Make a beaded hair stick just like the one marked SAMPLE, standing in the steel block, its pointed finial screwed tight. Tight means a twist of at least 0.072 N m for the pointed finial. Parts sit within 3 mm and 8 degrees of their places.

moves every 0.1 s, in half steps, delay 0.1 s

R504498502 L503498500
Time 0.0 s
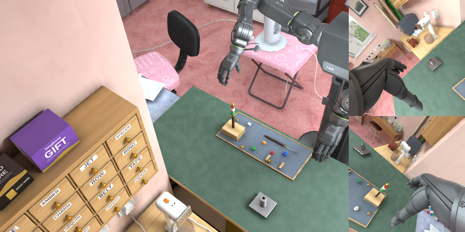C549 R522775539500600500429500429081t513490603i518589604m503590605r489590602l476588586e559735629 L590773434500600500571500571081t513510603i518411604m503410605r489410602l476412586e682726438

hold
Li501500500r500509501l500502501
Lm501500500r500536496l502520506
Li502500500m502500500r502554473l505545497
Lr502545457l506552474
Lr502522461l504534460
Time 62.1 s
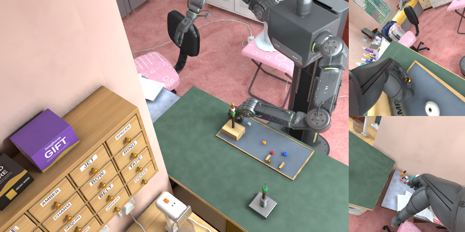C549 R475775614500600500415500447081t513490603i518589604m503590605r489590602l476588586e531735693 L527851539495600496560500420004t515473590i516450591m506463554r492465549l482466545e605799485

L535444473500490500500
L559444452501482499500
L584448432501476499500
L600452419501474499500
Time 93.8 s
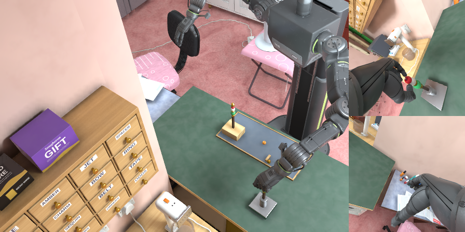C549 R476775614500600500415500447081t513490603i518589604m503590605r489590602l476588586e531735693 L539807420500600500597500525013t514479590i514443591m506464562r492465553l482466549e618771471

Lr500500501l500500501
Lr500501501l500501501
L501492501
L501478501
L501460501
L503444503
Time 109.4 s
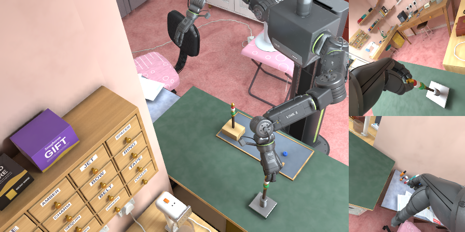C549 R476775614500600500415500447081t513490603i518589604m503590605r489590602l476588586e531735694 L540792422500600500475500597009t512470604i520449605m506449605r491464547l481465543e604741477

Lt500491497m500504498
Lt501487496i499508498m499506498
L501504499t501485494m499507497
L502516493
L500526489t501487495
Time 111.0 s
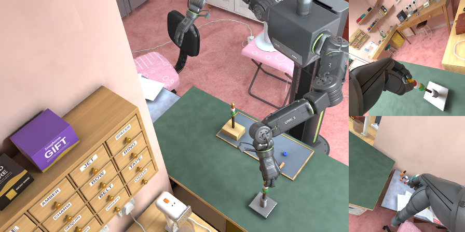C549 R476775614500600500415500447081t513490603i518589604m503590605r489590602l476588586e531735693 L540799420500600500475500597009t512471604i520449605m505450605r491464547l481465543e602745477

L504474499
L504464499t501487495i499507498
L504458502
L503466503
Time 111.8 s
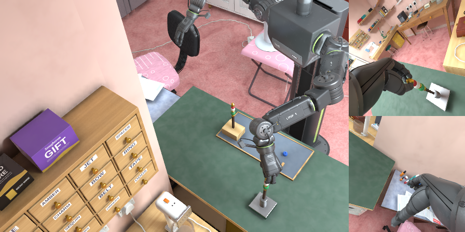C549 R476775614500600500415500447081t513490603i518589604m503590605r489590602l476588586e531735694 L540792419500600500475500597008t513470604i520449605m505450605r491464547l481465543e602742477

hold
hold
L504506507
L503516511
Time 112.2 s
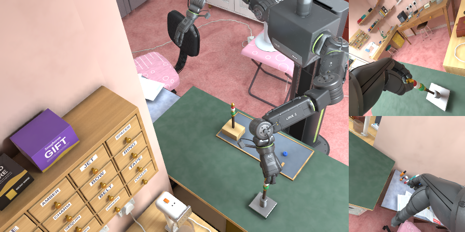C549 R476775614500600500415500447081t513490603i518589604m503590605r489590602l476588586e531735694 L540792419500600500475500597008t513470604i520449605m505450605r491464547l481465543e602742477

L501526513
L501530510t501489497
L503528506
L503522503e493506501
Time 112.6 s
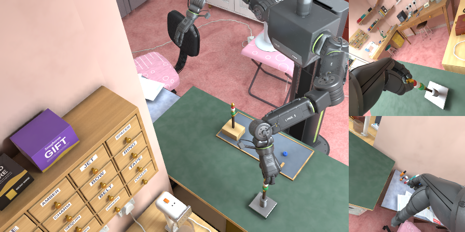C549 R476775614500600500415500447081t513490603i518589604m503590605r489590602l476588586e531735694 L540797421500600500475500597009t513471604i520449605m505450605r491464547l481465543e603744476

L503512503t501490497i499506498m500504499
Lt501492497i499505498m500503499
Lt501494498i499504499m500502499
Lt501495498i499503499m500501499
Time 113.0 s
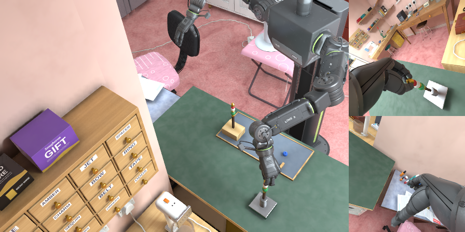C549 R476775614500600500415500447081t513490603i518589604m503590605r489590602l476588586e531735694 L540799421500600500475500597009t513471604i520449605m505450605r491464547l481465543e603744476

Lt501494498i499504499m500502499r500500501l501501501
Lt501492497i499505498
L503500500500514500500t502488496i499507498m500505498
L503502500500540500500t502486495i499508497m500506497r500500499l500499500
L503500500500562500500t502485494i498509497l500499499
L504500499501576501500
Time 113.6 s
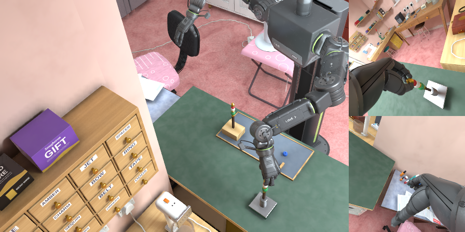C549 R475775614500600500415500447081t513490603i518589604m503590605r489590602l476588586e531735693 L539799421500600500482500598008t513471604i520449605m505450604r491464548l482465544e605744476

L504500499501582501500e568504482
L504500499500584503500
L503500500499584501500
L503500500499584501500
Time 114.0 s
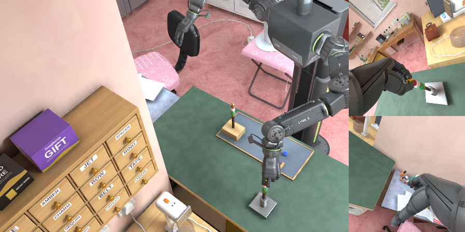C549 R476775614500600500415500447081t513490603i518589604m503590605r489590602l476588586e531735693 L540799421501600500526500596008t514470604i520449605m505450604r491464547l482465543e616744472

L503500500501584501500
L504500499501584501500
L503500497501584501500t500485495r500499500
L503500497500584503500
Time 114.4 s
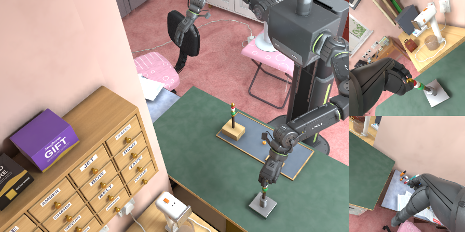C549 R476775614500600500415500447081t513490603i518589604m503590605r489590602l476588586e531735693 L540799421501600500568499573008t514470603i520449605m505450604r491464547l482465543e623748470

L501500499500584503500e484528498
L501500499500582503500
L500500500500582500500
L500500500500584500500t499486495i499508497m500505498
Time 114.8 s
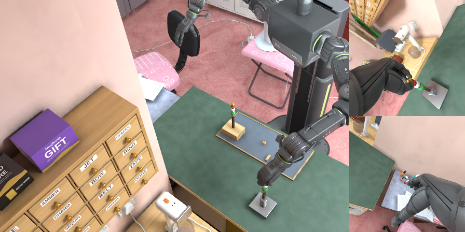C549 R476775614500600500415500447081t513490603i518589604m503590605r489590602l476588586e531735693 L540799421500600500594500534008t513470604i520449605m505450604r492464547l482465543e622752470

L501502501500570500500t500493498i499504499m500502499
L500502503500548503500t501500500i499500500m500501500
Lt500501500i500499500m500499500
Lt500501500i500498500m500498500
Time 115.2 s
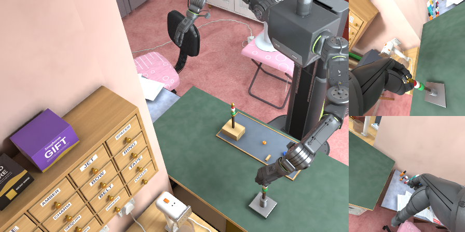C549 R476775614500600500415500447081t513490603i518589604m503590605r489590602l476588586e531735693 L539799420500600500600500493009t513471604i519448605m505450604r492463547l482465543e611756472

Lt500502500i500498500m500497500
Lt500502500i500497500m500497500
L503498503t500503500i500497500m500496500
Lt500504500i500498500m500498501r500501502l500501502
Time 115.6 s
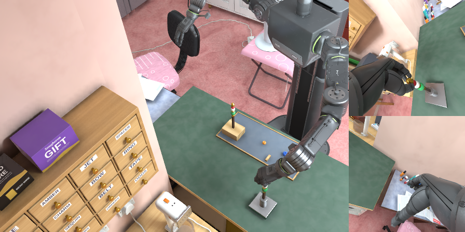C549 R476775614500600500415500447081t513490603i518589604m503590605r489590602l476588586e531735693 L539800420500600500599500490014t514473604i519446605m505447604r492463547l482465543e609757472

Lt499503500m500498501l500501503
Lr500502506l501502505
L503498503500494500500t499501500m500499500r500501503l500501503
L501500501499464499500l500500503
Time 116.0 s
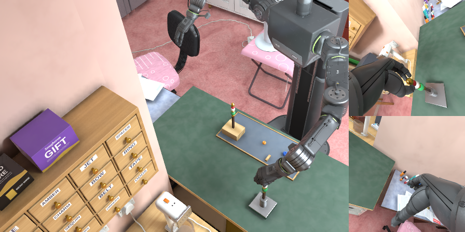C549 R476775614500600500415500447081t513490603i518589604m503590605r489590602l476588586e531735694 L539799420500600500599500490020t513477604i519444605m505445605r492465550l482466545e610757472

L503504503499430499500t500501500m500499500r500500502l500500501e577476485
L503506506500400500500l501500501
L503504509500380503500l501500501
L503502509501368504500r500500502
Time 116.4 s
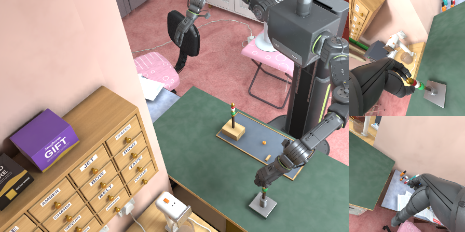C549 R476775614500600500415500447081t513490603i518589604m503590605r489590602l476588586e531735694 L539800420502600499598498521021t513478604i519444605m505444605r492466553l482467548e619753470

L498498507498362504500l500500501
L497496503498358504500
L497496500497356503500r500501501
L499496499496356501500
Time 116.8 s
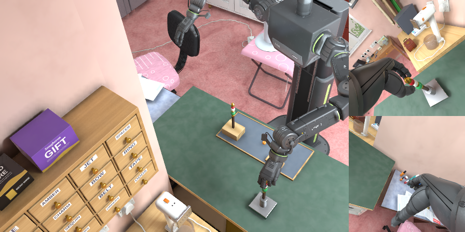C549 R476775614500600500415500447081t513490603i518589604m503590605r489590602l476588586e531735693 L539801422501600501556498583022t513478604i519444605m505444605r492466555l482467549e621746471

L500496497496354498500l500501501e367496540
L500496500497376497500t500496500i501505500m500504500
L498496504499420499500
Lt500496500i500505500m500504500
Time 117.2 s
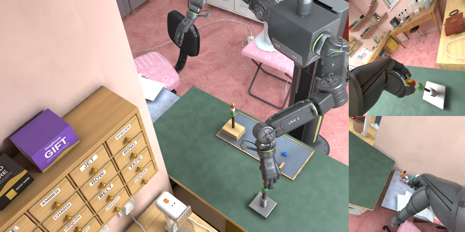C549 R476775614500600500415500447081t513490603i518589604m503590605r489590602l476588586e531735693 L539801420499600500479500598020t513477604i520444605m505444605r492467555l482467550e603745476

L501498504499490499500i500501500
L504498502500516500500t500491498i499505499m500504499r500500499l501500499
L504500502500554500500t499500500i500501500m500501500r500499500l501500500e550484483
L507500502501588499500t500494498i499504499m500503499
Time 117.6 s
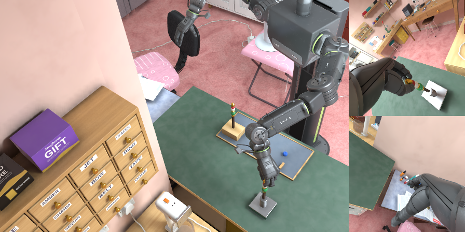C549 R476775614500600500415500447081t513490603i518589604m503590605r489590602l476588586e532735694 L538800421500600500466500594012t513473604i520449605m505448605r492467555l482468550e599746478

L508500503501608499500t502484494i499508497m500508497r500499498l500499498
L508498503500614500500t503475489i498513495m500512495l500500498
L506498503501616501500t502478490i498511495m500510495
L504498502500618503500t501480492i498511496r500500498l501500498e570520484
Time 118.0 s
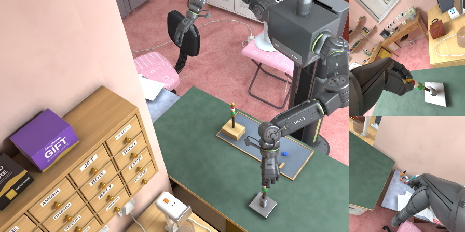C549 R476775614500600500415500447081t513490603i518589604m503590605r489590602l476588586e531735694 L539801421501600500519500598007t514470603i520451605m505450604r492466554l482467548e613744473

L504498502500618503500t501484494i498509497m499508497r500500498
L506496500500618503500t500486495i498508498m499506498r500500498l501500498
L504496499500616503500t500489496i498506498m500505498r500500498l500500498
L504498496500616503500t499493497i499505498m500503498r500500498
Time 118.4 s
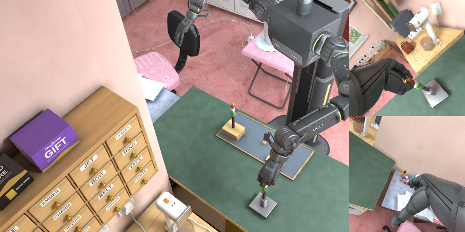C549 R476775614500600500415500447081t513490603i518589604m503590605r489590602l476588586e531735693 L539801421501600500576499565007t514470604i520451605m505450605r492466552l483467547e623748470

L503498497500616503500t499495499i499504499m500502499r500500498l500500498
L503498500500602503500t500497499i500502499m500501499r500500499l500500499
L501498504501568504500t500499500i499500500m500501500r500500501l500500501
L501498504500516503500t500501500i500498500m500499500
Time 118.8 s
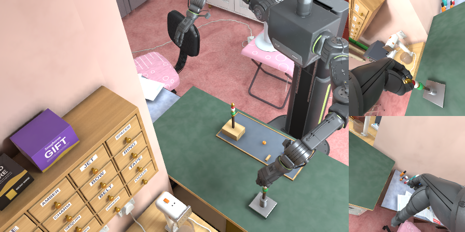C549 R476775614500600500415500447081t513490603i518589604m503590605r489590602l476588586e531735693 L540800420501600500600499506009t513471604i520451605m505450604r492466549l482467544e616755471

L503498503500454500500i500497500m500498500e543480493
L504498504499406499500t500502500i500497500m500497500
L504498504500378500500t500503500i500497500m500497500
L501500507500366503500t500504500i500496500m500496500r500500502l500500501
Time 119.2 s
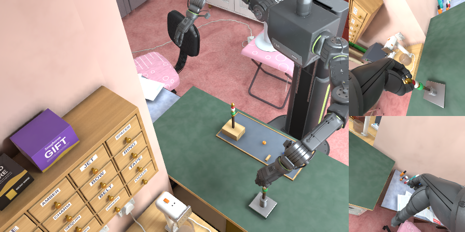C549 R476775614500600500415500447081t513490603i518589604m503590605r489590602l476588586e532735694 L540800420502600500598498517013t513473604i520448605m505448605r492466551l482467546e619754470

L497498506498362504500t500504500m500496500
L496498504497360503500l500500501e461468512
L497496500496358501500i500499500m501499500r500500502l500500501
L499496499496356501500t499501500l500500501
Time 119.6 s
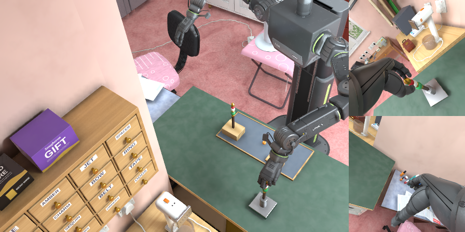C549 R476775614500600500415500447081t513490603i518589604m503590605r489590602l476588586e531735693 L540801421501600502559498581021t513477604i520444605m505443605r492466553l482467547e621746471

L500496500496356501500l500500501e375494533
L501496501497370500500t499497500i500504500m500503500r500500502l500500503
L501496504497412497500t500496500i500505500m500504500
L501498504t500496500i500505500
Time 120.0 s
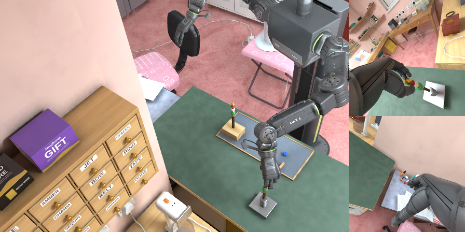C549 R476775614500600500415500447081t513490603i518589604m503590605r489590602l476588586e531735693 L539800421499600501482499598021t512477604i520444605m506444605r492466554l482467548e605744476

L503500503499486499500t500496500i500503500m500504500
L504500502500510500500t500496499i499503499m500502500
L504500502500546500500t500501500i500501500m500500501e541488486
L504498502500580500500t501496499i499503499m500502499
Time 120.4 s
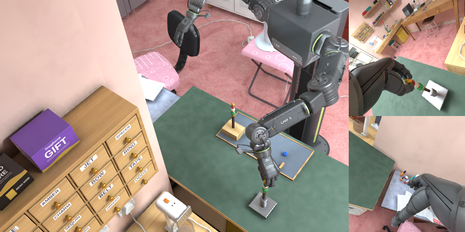C549 R476775614500600500415500447081t513490603i518589604m503590605r489590602l476588586e532735694 L539800421500600500465500594012t513473604i520449605m506448605r492466556l482467550e599745478

L504498502500604500500t502483494i499509497m499508496r500500498l501500498
L504498504500614500500t503471487i498514494m499514493
L504498504501618501500t503472487i498514494r500500497e587510478
L506498503501618501500t502475488l500500498
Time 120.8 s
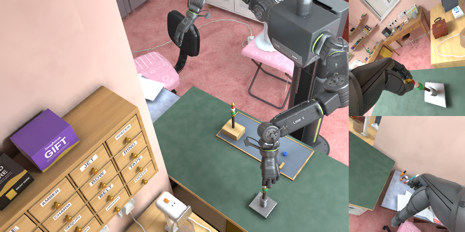C549 R476775614500600500415500447081t513490603i518589604m503590605r489590602l476588586e532735694 L539801421500600500515500599007t514470603i520451605m505449604r492466554l482467549e613744473

L504496502501618501500t501479490i496512495m499511495r499500498
L503496500500616503500t501482492i497510496m499509496r499500498l500500498
L503496497500616503500t500486495i497508498m500507498r500500498l501500498
L503496497500616503500t500490496i499506498m501505499r500500498
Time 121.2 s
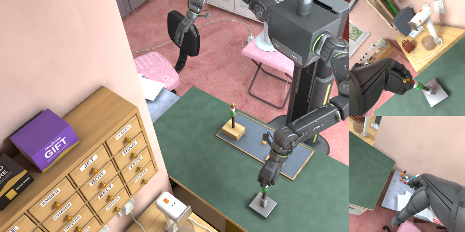C549 R476775614500600500415500447081t513490603i518589604m503590605r489590602l476588586e532735693 L539801422502600501574498568006t514469603i520451605m504450604r491466552l482467547e623748471

L503496497500618503500t499492497i498505498m501504499r500500498l500500498
L503498500501608504500t499495498i499504499m500503499
L503498503501576504500t500498500i500501500m499501500r500500501l500500501
Lt500499500i501499500m499500500
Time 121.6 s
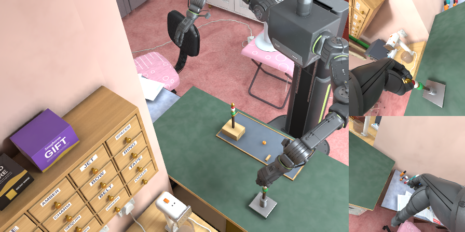C549 R476775614500600500415500447081t513490603i518589604m503590605r489590602l476588586e532735693 L540800420502600500600498509008t513471604i520451605m505449605r492466550l482467545e617755471

L503498506499516501500t501500500i500498500m500498500
Lt500501499i500498499m500498499
Lt500502499i500497500m500497499
L501498501500500500500t499506500i500494500m500494500r500500501l500500501
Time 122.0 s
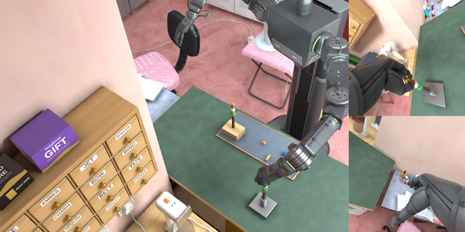C549 R476775614500600500415500447081t513490603i518589604m503590605r489590602l476588586e532735694 L540800421500600500600500491011t514472604i520449605m505447605r492466551l482467546e611757472

Lr500500502
Lm501497501r500500503l500500502
L503500503500498500500i500499500m501501500
L504500502500470500500e536484491
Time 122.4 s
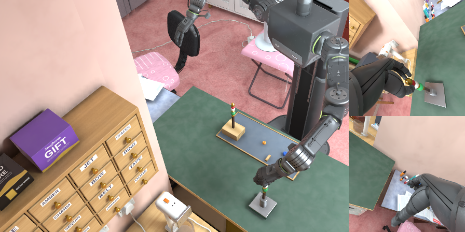C549 R476775614500600500415500447081t513490603i518589604m503590605r489590602l476588586e532735693 L539800421500600500600500491022t513477604i520443605m505442605r492466553l482467547e611757472

L504500502499430499500m500501500r500500502l500500501
L501500504500392500500l500500501
L501500507500372503500l500500501
L498498507498364504500
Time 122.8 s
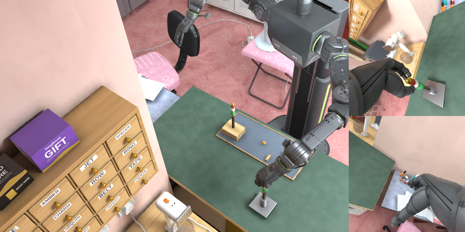C549 R476775614500600500415500447081t513490603i518589604m503590605r489590602l476588586e531735694 L540801420502600500598498522022t513478604i520443605m505443605r492466555l482467549e620753470

L497498506498360504500
L496496504497358503500e449472513
L497496500497356503500
L499496499496356501500e390490527
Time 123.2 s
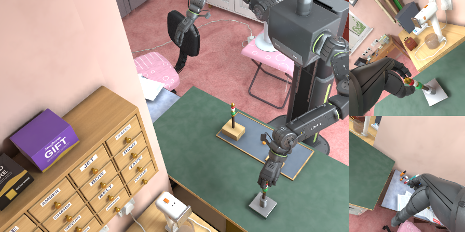C549 R476775614500600500415500447081t513490603i518589604m503590605r489590602l476588586e531735693 L539801421501600502553498585022t513478604i520443605m505443605r492466556l482467549e620746471

L501496499497356500500
L501496501497382497500t500496500i500505500m500505500
L498496504497426497500
L498498504499468499500i500505500m500505500
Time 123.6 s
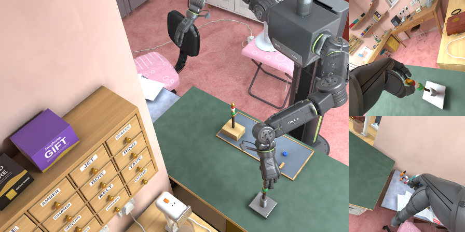C549 R476775614500600500415500447081t513490603i518589604m503590605r489590602l476588586e531735693 L539801421499600501477499597021t513477604i520444605m505444605r492466556l482467549e603745476

Lt500497500i500504500m500503500
L506500503500520500500t500501500i499500500m500501500e514490495
L506500503500558500500t501490497i499505498m500506498r500500499
L506498503501590499500t502476490i498512495m499512494r500500497l501500498
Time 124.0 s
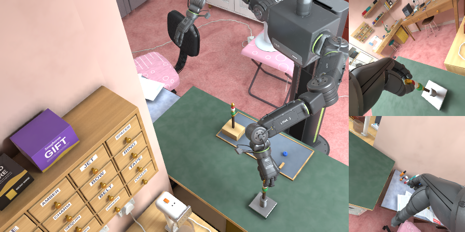C549 R476775614500600500415500447081t513490603i518589604m503590605r489590602l476588586e532735694 L539801421500600500466500594012t513474604i520449605m505448605r492466556l482467549e599746478

L506500503501608499500t504468483i497517493m499516491
L506498503500614500500t503471485i497514494
L506498503500616503500t502474487r500500498l500500498
L506496503500618503500t500476489m499513494r500500498
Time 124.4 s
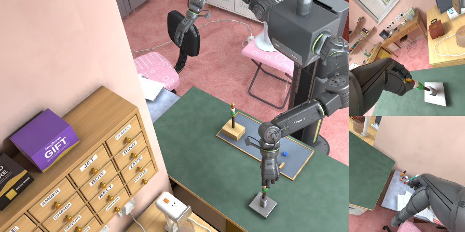C549 R476775614500600500415500447081t513490603i518589604m503590605r489590602l476588586e531735694 L539801421501600500520500598006t516469603i518450605m505451604r492466553l483467548e614744473

L504496502501618501500t497479490i500513495m499510496r500500498l500500498
L504496499500618503500t495482492i500511496m500506497r500500498l500499498
L504496499500616503500t494487494i500508497m501504498r500500498
L503496497500616503500t493491496i499506498m501503498r500500498l500499498
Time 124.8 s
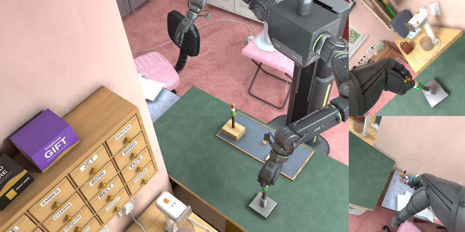C549 R476775614500600500415500447081t513490603i518589604m503590605r489590602l476588586e531735693 L539801422502600500577498564005t517469603i520451605m504453604r492466551l482467545e623749470

L503496497500618503500t494494498i499504499m501503499r500499498
L503498500501598504500t499496499i500502499m500502499r500500499
L501498504501564504500t503499500i500499500m500502500r500500501l500500501
L501498504500508503500t504500499i500498500m499500499
